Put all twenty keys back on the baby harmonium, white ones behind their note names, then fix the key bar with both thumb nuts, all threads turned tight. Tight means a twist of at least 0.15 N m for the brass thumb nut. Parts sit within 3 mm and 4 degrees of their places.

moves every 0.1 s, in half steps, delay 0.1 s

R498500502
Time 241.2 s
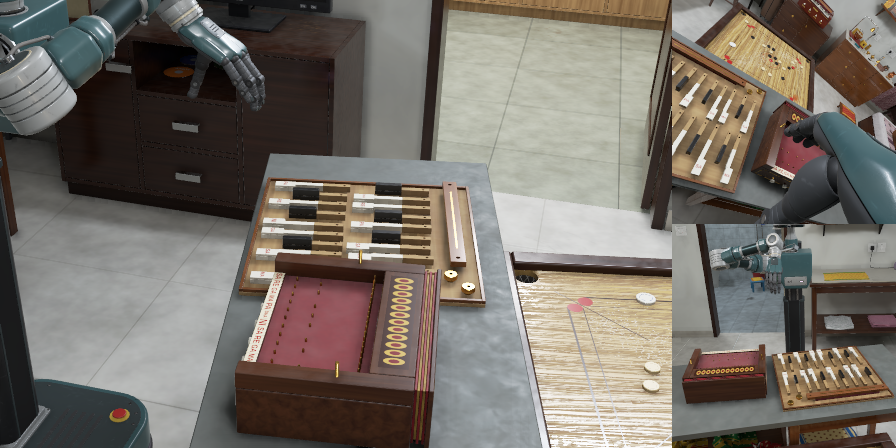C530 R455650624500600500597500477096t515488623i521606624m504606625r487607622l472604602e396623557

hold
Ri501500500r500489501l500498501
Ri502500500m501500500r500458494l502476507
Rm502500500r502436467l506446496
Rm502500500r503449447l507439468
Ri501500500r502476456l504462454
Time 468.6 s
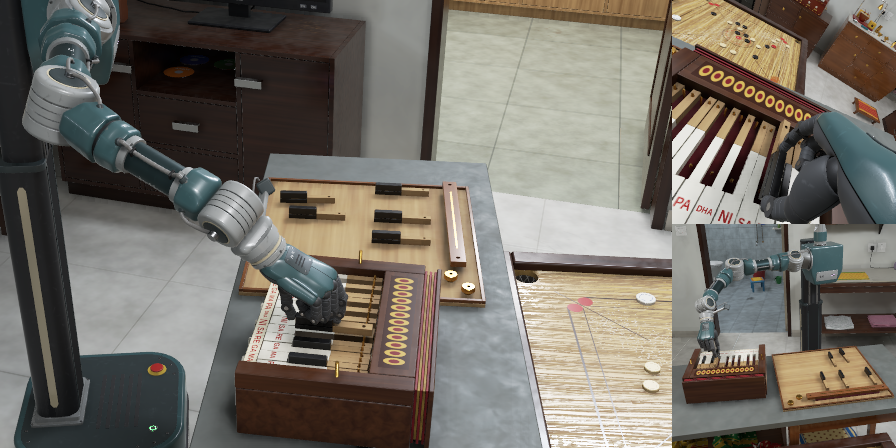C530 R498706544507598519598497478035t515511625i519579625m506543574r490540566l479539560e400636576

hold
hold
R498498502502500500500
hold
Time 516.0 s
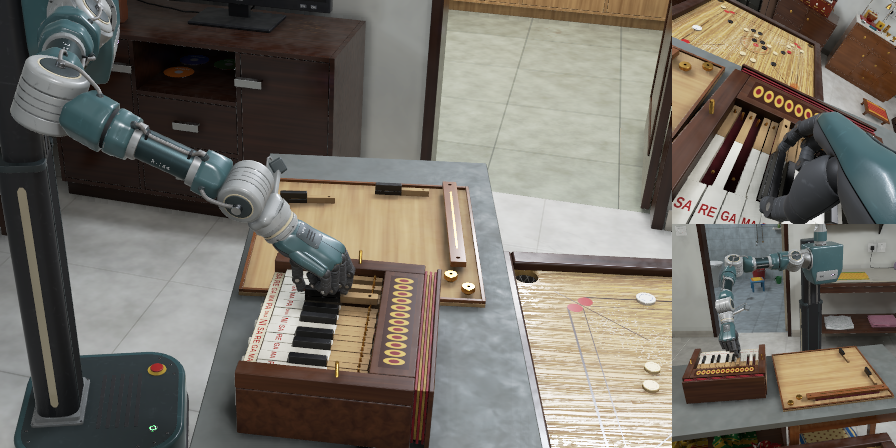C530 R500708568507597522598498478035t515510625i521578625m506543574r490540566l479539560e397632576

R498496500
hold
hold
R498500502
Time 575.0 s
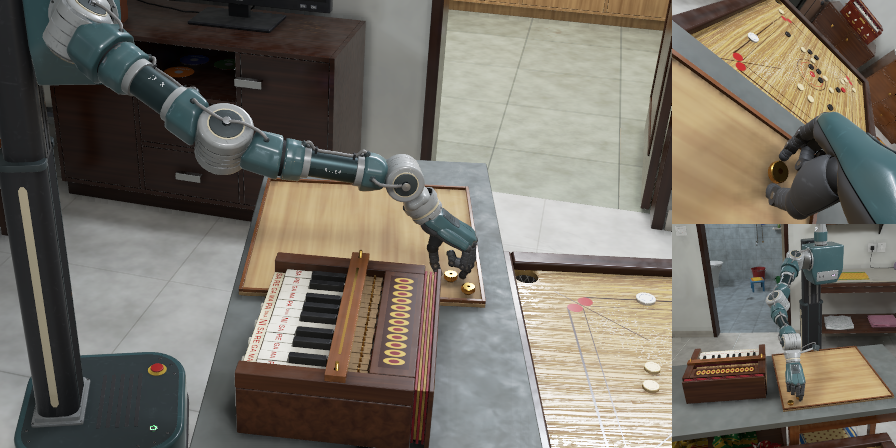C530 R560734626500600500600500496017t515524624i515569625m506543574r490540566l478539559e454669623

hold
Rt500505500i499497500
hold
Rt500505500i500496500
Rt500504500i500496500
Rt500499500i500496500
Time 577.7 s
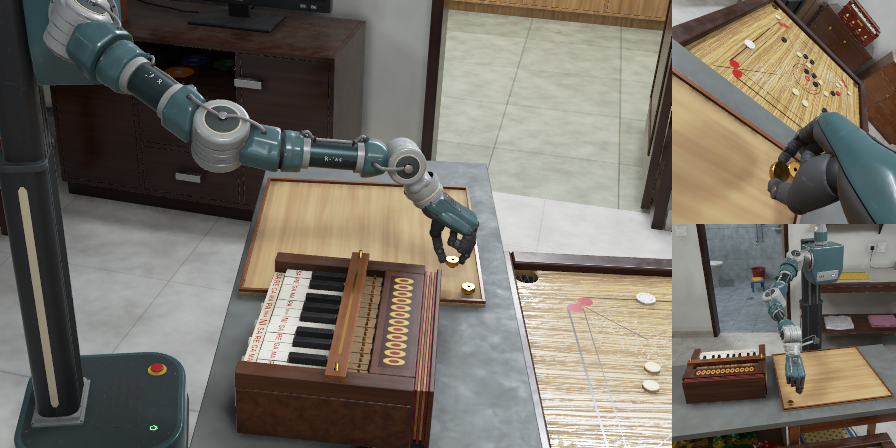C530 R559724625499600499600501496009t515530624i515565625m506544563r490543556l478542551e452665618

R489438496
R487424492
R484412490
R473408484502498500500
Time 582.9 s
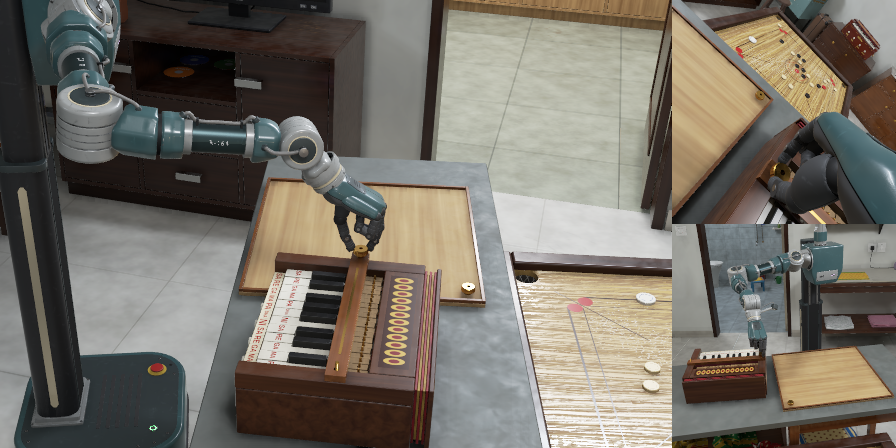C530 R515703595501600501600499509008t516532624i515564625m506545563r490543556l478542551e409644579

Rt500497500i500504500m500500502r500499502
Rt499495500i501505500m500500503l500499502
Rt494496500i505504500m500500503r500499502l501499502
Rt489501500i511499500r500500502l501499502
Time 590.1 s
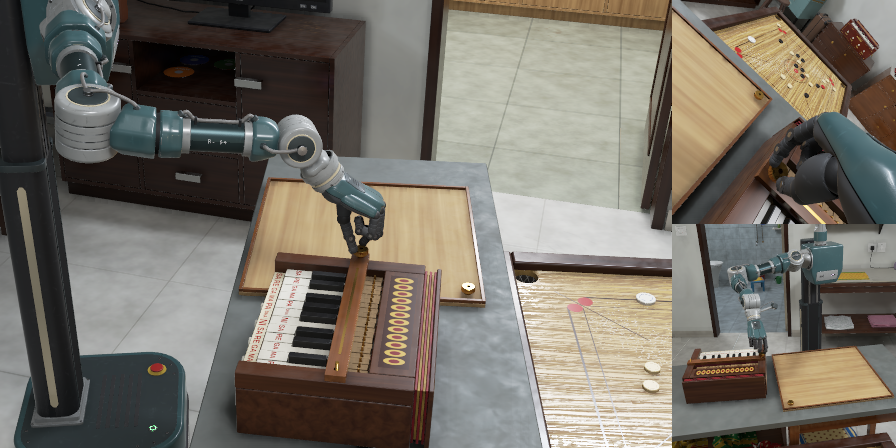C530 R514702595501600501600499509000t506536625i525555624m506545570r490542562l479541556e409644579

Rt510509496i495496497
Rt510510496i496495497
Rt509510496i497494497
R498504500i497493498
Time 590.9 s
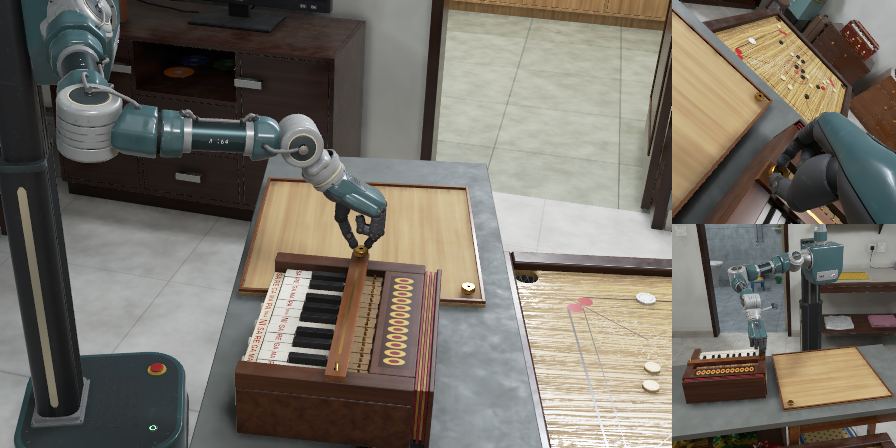C530 R515702595501600501600499509007t516533623i515564625m506545570r490542562l479541556e409644579

Rt492498500i508502500
Rt487503500i512497500
Rt486506500i512494500
Rt492507500i507493500
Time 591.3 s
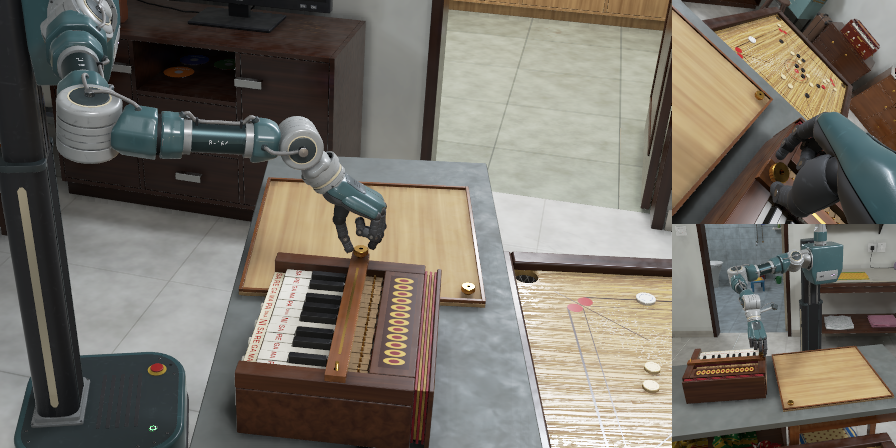C530 R515703595501600501600499509011t506530624i525567625m506545570r490542562l479541556e409644579

Rt501510499i500491498
Rt508513499i495488497
Rt510514498i494487496
Rt511509499i496494499
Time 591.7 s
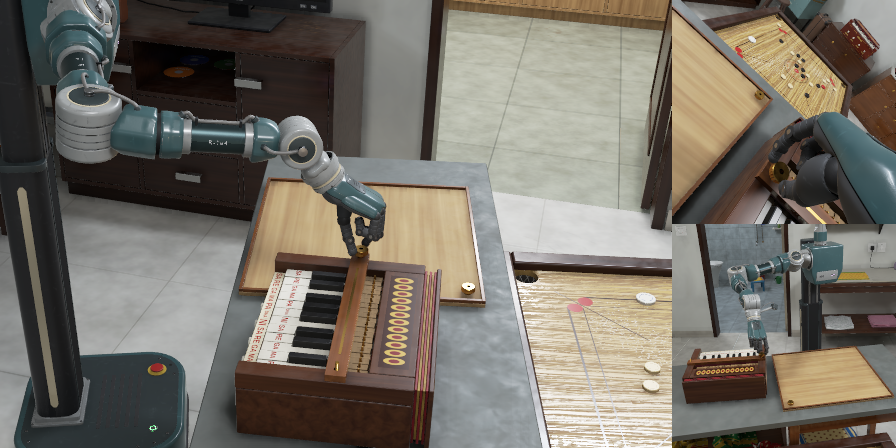C530 R514703595501600501600499509000t503536624i527556624m506545570r490542562l479541556e409644579

Ri496495498
Rt510508498
Rt510508497i496496498
Rt511509496i496496497
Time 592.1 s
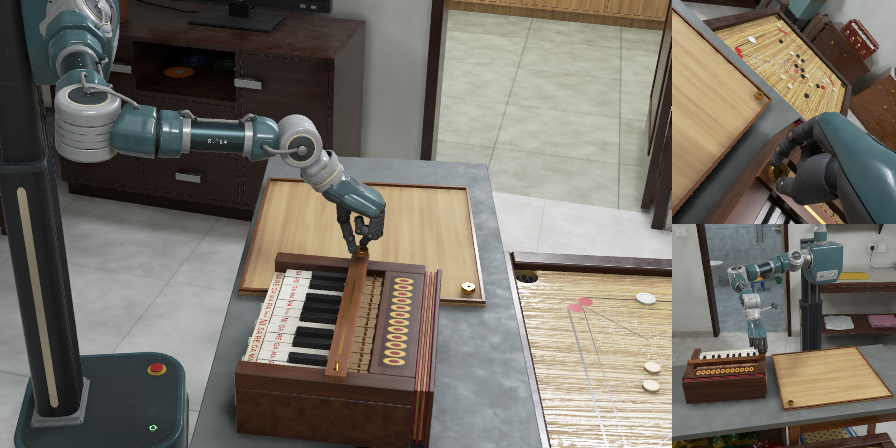C530 R514702595501600501600499509000t507536625i524556624m506545570r490542562l479541556e409644579

Ri495495497
Rt509510496i496494497
Ri497493498
Rt505508497
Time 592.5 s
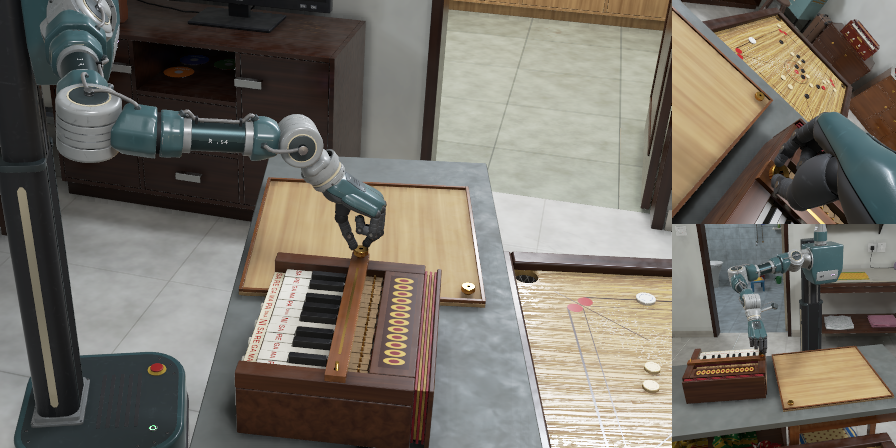C530 R515702595501600501600499509000t515537623i518559624m506545570r490542562l479541556e409644579

Rt500494501i497507501
Rt500491501i498510501
Rt498491501i500509501
Rt493494500i505504500
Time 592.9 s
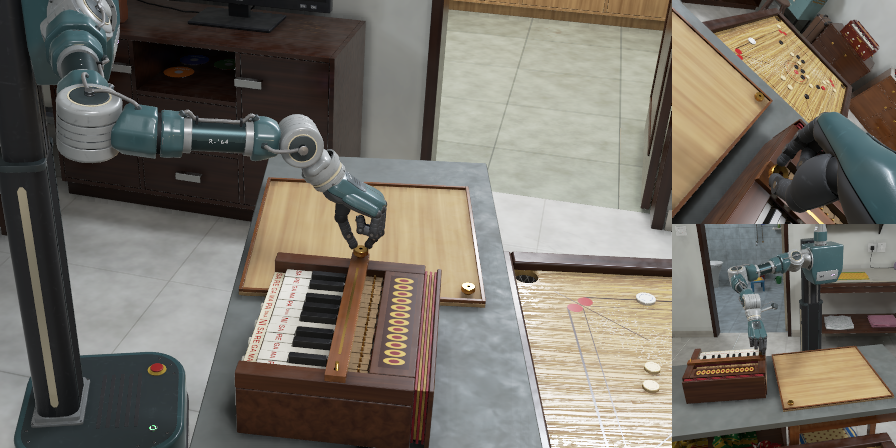C530 R515703595501600501600499509009t516531624i515566625m506545570r490542562l479541556e409644579

Rt488501500i510499500
Rt486505500i513495500
Rt490507500i510493500
Rt498509500i503492499
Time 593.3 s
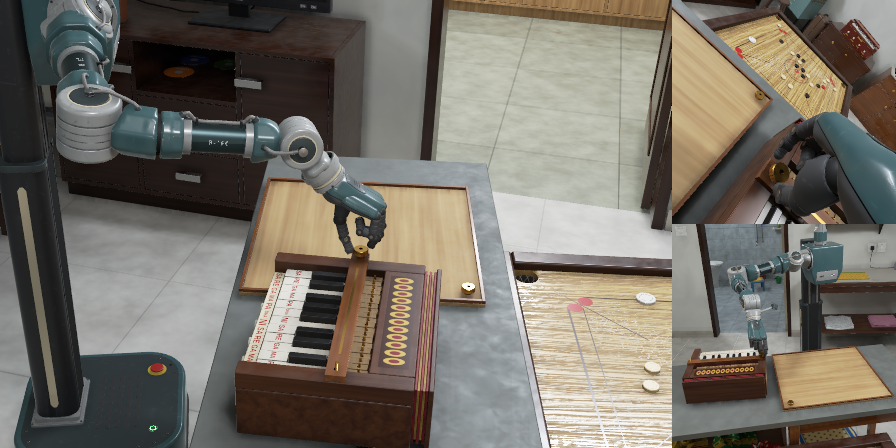C530 R515703595501600501600499509009t503531624i528565625m506545570r490542562l479541556e409644579

Rt506511499i496489498
Rt510514498i493488497
Rt511510499i495492498
hold
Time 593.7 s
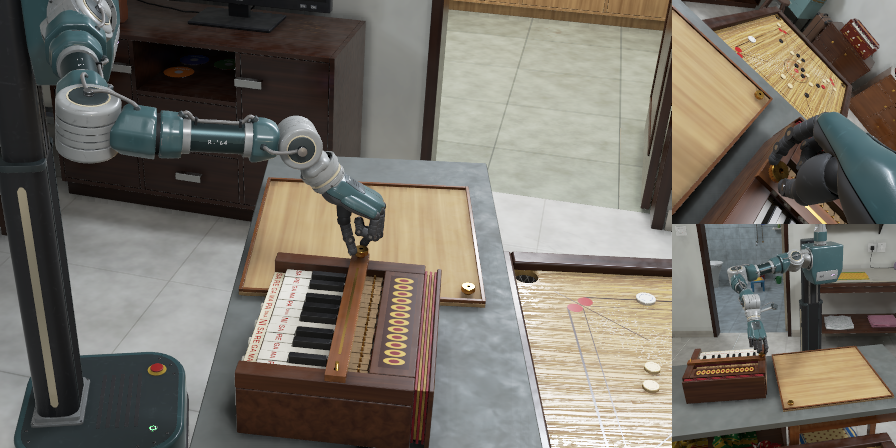C530 R514703595501600501600499509000t504536624i526556624m506545570r490542562l479541556e409644579

Rt509508498i497496498
Rt510509497i497496498
Rt511509496i496496497
Ri495495497
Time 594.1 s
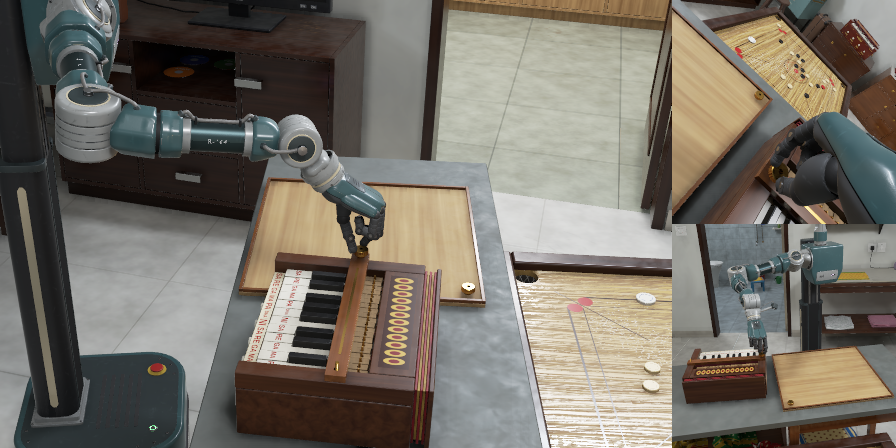C530 R515702595501600501600499509000t507536624i523557624m506545570r490542562l479541556e409644579

Rt509510496
Rt508510496i496493497
Rt506508497
Rt502494501i497506501
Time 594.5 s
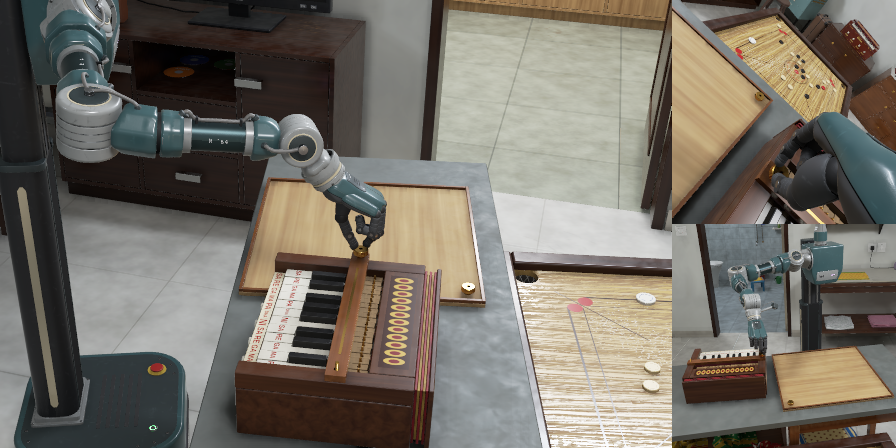C530 R515702595501600501600499509000t515537623i517559624m506545570r490542562l479541556e409644579

Rt500492501i498508501
Rt500491501i499509501
Rt496493501i503506501
Rt490499500i508501500
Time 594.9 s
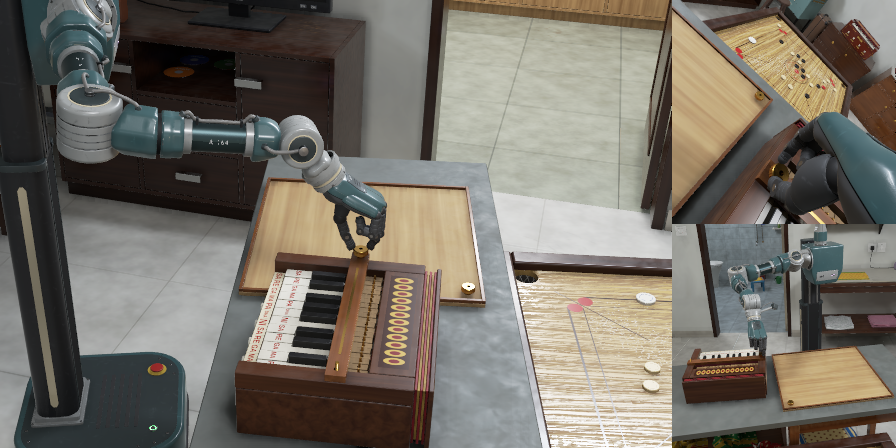C530 R515703595501600501600499509012t516529624i515567625m506545570r490542562l479541556e409644579

Rt486504500i512496500
Rt487507500i512494500
Rt494508500i506493500
Rt503510499i499490498
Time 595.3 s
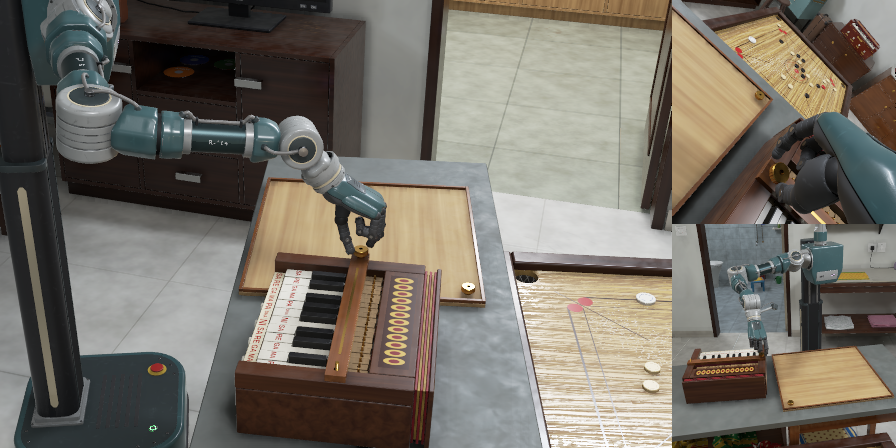C530 R515703595501600501600499509007t501532624i529564625m506545570r490542562l479541556e409644579

Rt509513498i494487496
Rt512510499i494490497
hold
Rt510508498i497496498
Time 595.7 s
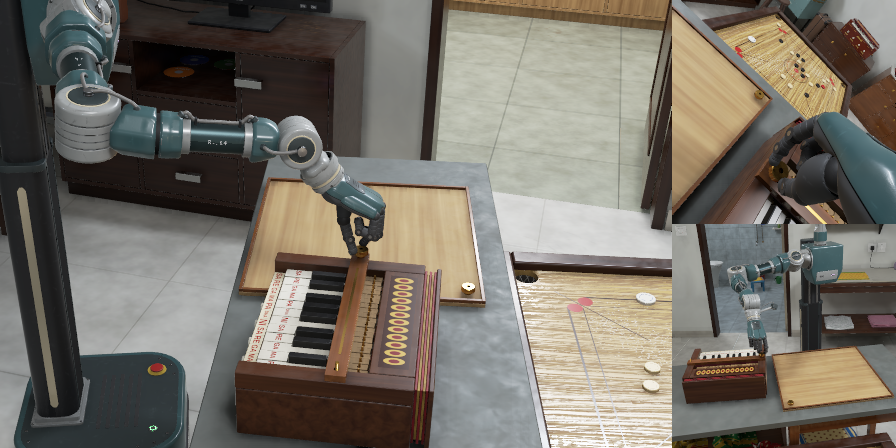C530 R514702595501600501600499509000t505536625i525555624m506545570r490542562l479541556e409644579

Ri497496498
Rt510509497i496496498
Rt510509497i495495498
Rt510510496i495495497
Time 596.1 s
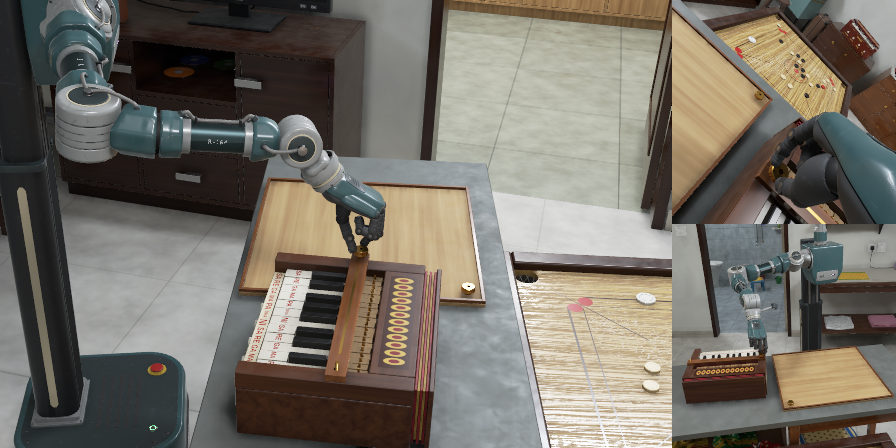C530 R515702595501600501600499509001t508535624i523557624m506545570r490542562l479541556e409644579

Rt509510496i496494497
Rt507510496i497493497
Rt501495501i497505501
Rt500493501i498507501
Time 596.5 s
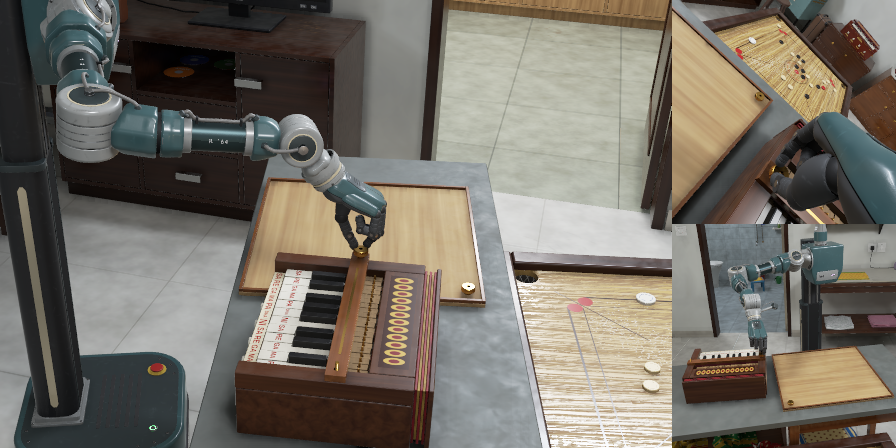C530 R515702595501600501600499509001t516537623i517560624m506545570r490542562l479541556e409644579

Rt500491501i499509501
Rt498492501i501507501
Rt492497500i506502500
Rt487502500i511498500
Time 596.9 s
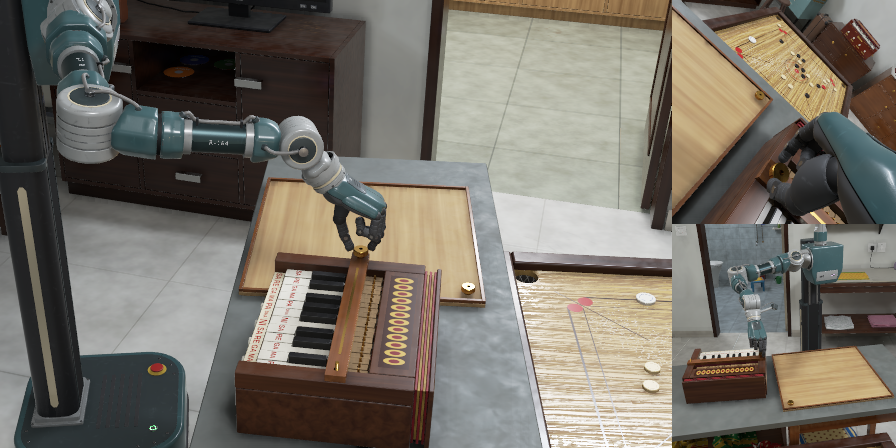C530 R515703595501600501600499509014t515528624i516568625m506545570r490542562l479541556e409644579

Rt486506500i513494500
Rt492508500i509493500
Rt500510499i502491499
Rt507512498i495489497
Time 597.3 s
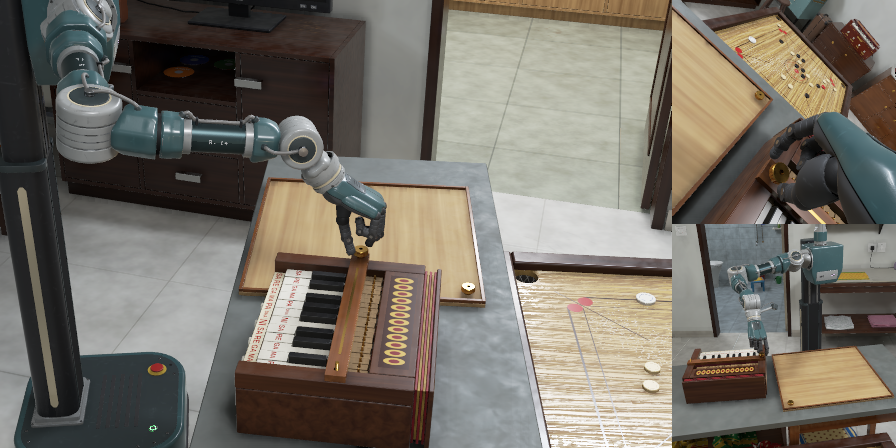C530 R515703595501600501600499509005t501533624i530562625m506545570r490542562l479541556e409644579

Rt510514497i493488496
Rt510509499i495493498
Rt510508499
Rt509508498i497496498
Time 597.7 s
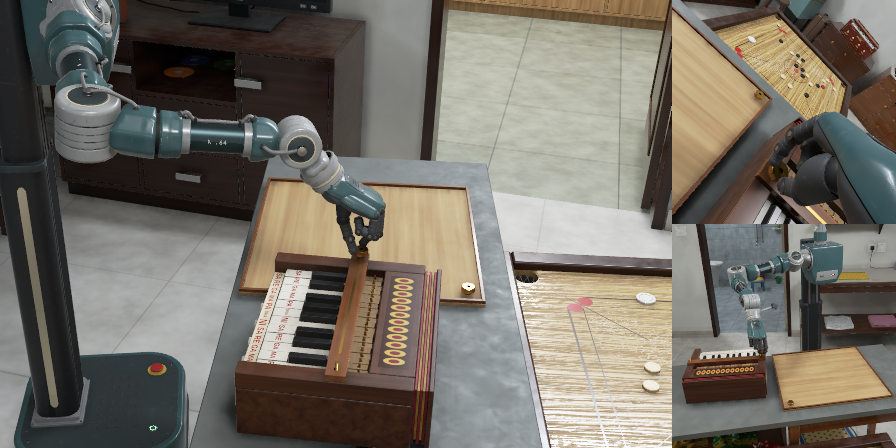C530 R514702595501600501600499509000t505537624i525555624m506545570r490542562l479541556e409644579

Rt510508497i497496498
Rt510509497i496496498
Rt510509496i495495497
Rt509509496i495494497
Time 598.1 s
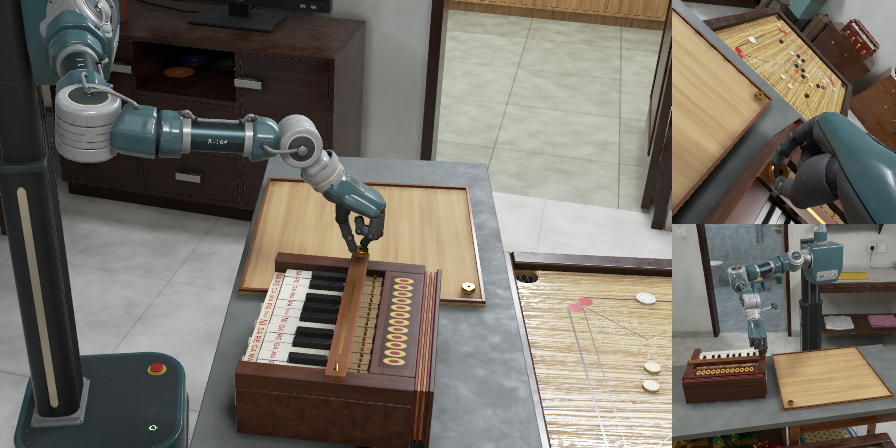C530 R515702595501600501600499509000t510536624i522557624m506545570r490542562l479541556e409644579

Rt507508497
Rt506508497
Rt501494501i497506501
Rt501491501i498509501
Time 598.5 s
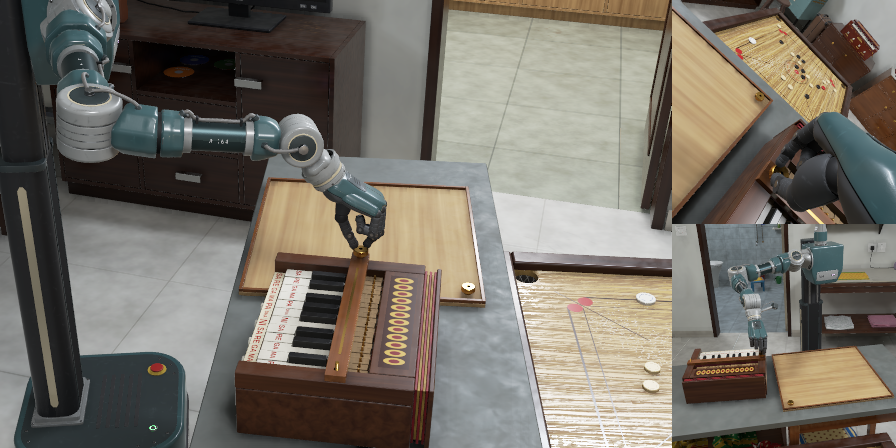C530 R515702595501600501600499509001t516537623i517559624m506545570r490542562l479541556e409644579

Rt499491501i499510501
Rt495494501i504506501
Rt489500500i509500500
Rt486505500i513495500
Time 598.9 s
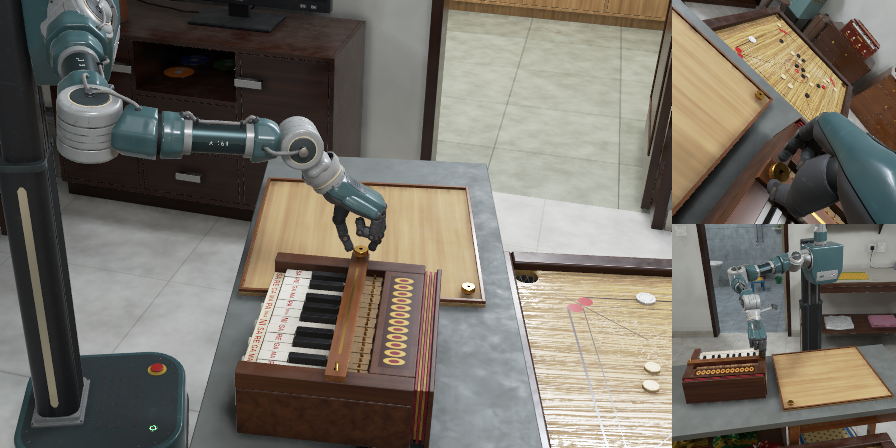C530 R515703595501600501600499509014t513528624i518569625m506545570r490542562l479541556e409644579

Rt488507500i511493500
Rt496508500i504492499
Rt505511499i497490498
Rt510513498i494487497
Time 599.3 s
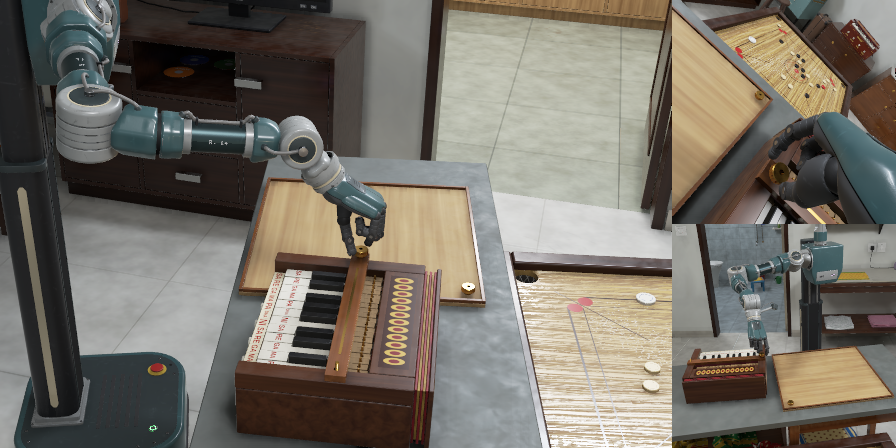C530 R515703595501600501600499509004t500534624i529561625m506545570r490542562l479541556e409644579

Rt512510499i495491498
Ri496495498
Rt509508498
Rt509508497i496496497
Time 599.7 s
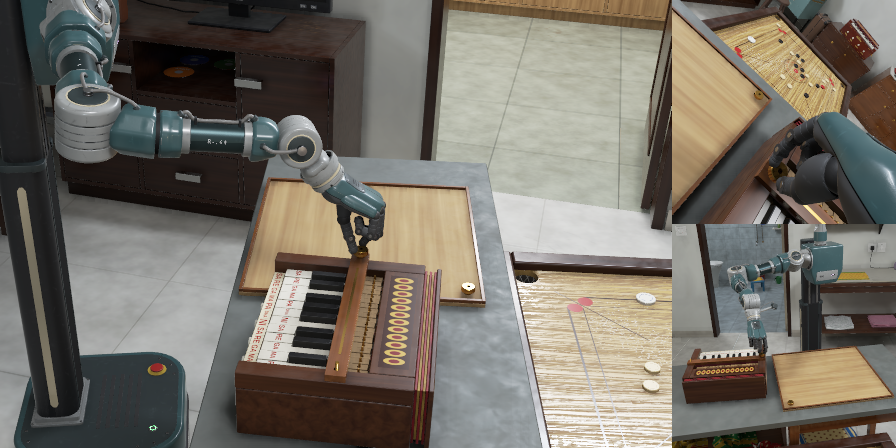C530 R514702595501600501600499509000t506536625i525555624m506545570r490542562l479541556e409644579

Rt510508497i496496498
Rt510509496i495495497
Rt510510496
Ri496494497
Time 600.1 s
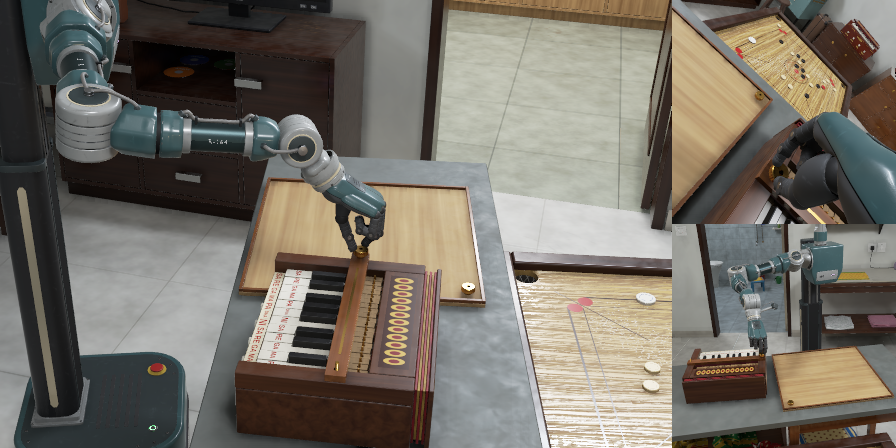C530 R515702595501600501600499509000t512537623i520558624m506545570r490542562l479541556e409644579

R498504500t506508497
Rt502495501i497505501
Rt500492501i498507501
Rt500490501i499509501
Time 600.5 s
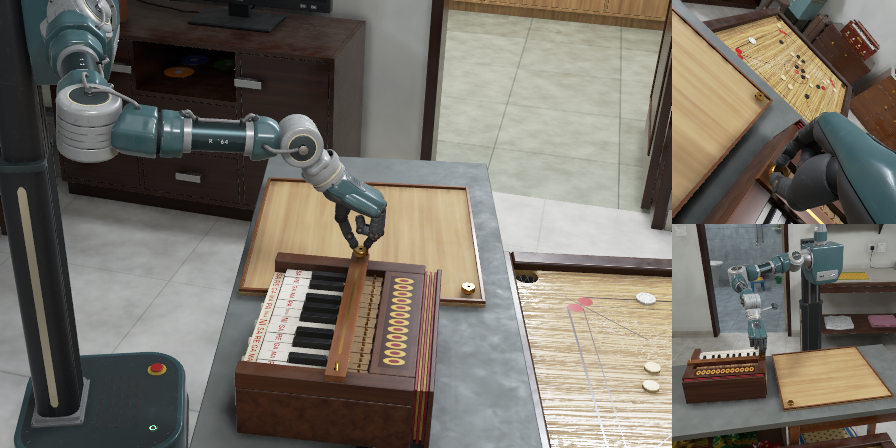C530 R515702595501600501600499509002t516536623i516561624m506545570r490542562l479541556e409644579

Rt497493501i502507501
Rt491498500i507502500
Rt487503500i512497500
Rt486506500i512494500
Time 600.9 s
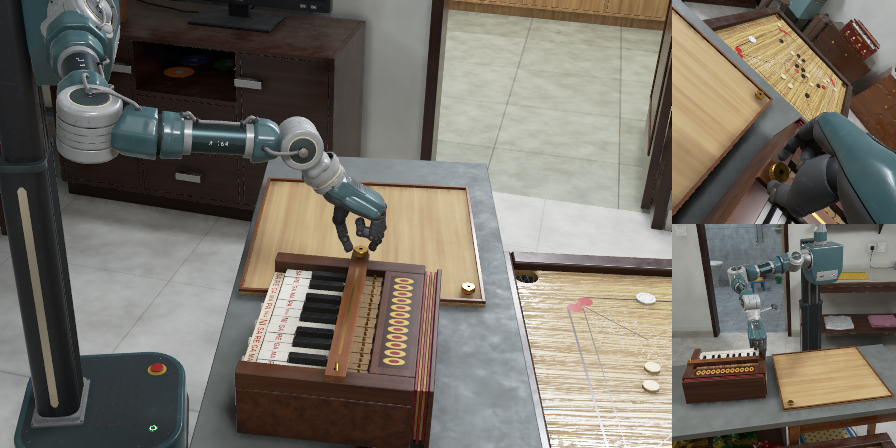C530 R515703595501600501600499509014t511528624i520568625m506545570r490542562l479541556e409644579

Rt492508500i507493500
Rt501510500i500491499
Rt509513498i495488497
Rt511514497i494488496
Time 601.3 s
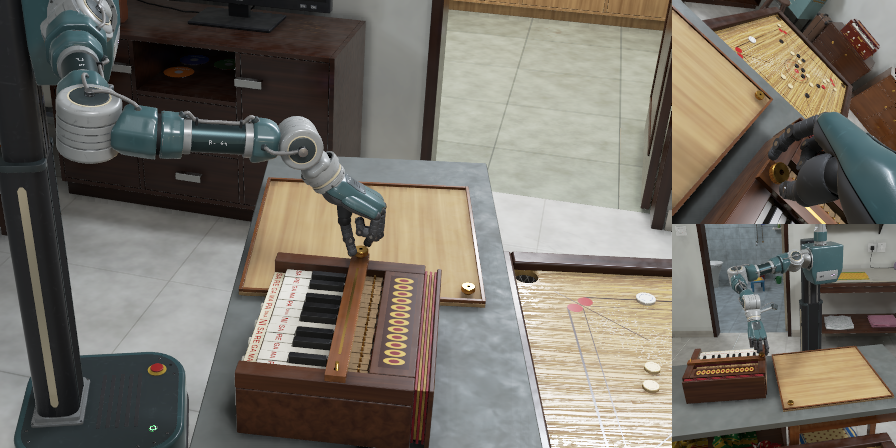C530 R515703595501600501600499509002t501535625i528559625m506545570r490542562l479541556e409644579

Rt511509499i496493498
Rt510508498
Rt509507498i496496498
Rt510508497
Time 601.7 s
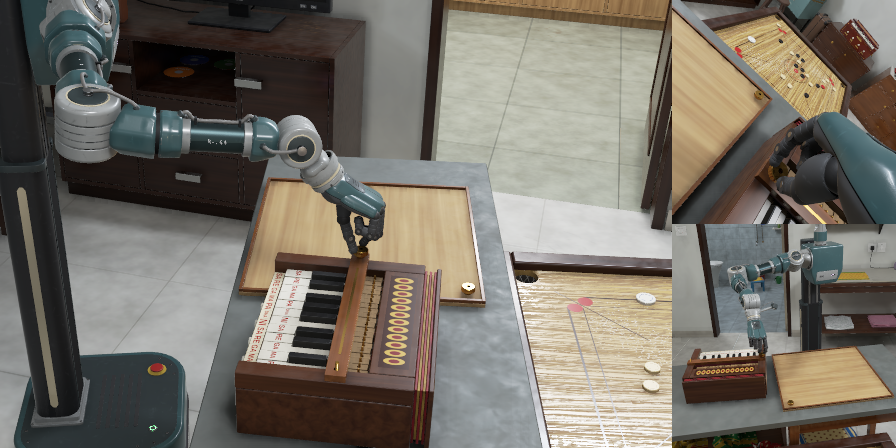C530 R514702595501600501600499509000t506537624i525555624m506545570r490542562l479541556e409644579

Rt510508497i495496498
Rt510509496i495495497
Rt509509496
Ri497494497
